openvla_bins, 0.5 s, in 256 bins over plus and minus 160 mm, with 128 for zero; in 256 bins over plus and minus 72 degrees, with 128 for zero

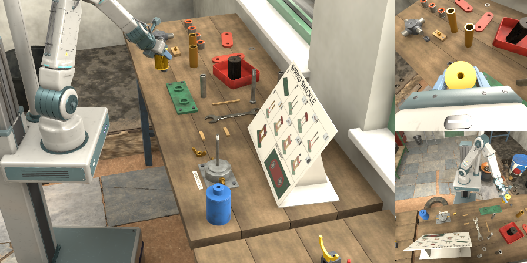R -142 -310 2194, 39 26 88, 84 29 -45, 55. Base. Camera 1129, -2 -82 -58

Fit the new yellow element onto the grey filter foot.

143 112 102 128 134 132 120 128 128 128
